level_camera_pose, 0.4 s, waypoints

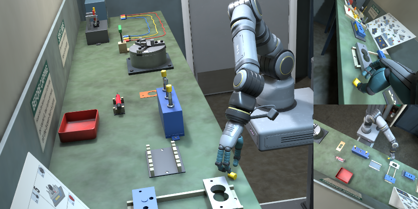R 122 645 956, 0 100 0, -70 0 -72, 21, tips 13 24 104, 18 57 105, 3 58 105. Base. Camera 685, -5 42 90, 99 11 0
R531661489500600500430500428021t500500500i500500500m500500500 B500500500

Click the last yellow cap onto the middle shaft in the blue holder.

R531662488500600500433500425025t499497501i500501500m500501500
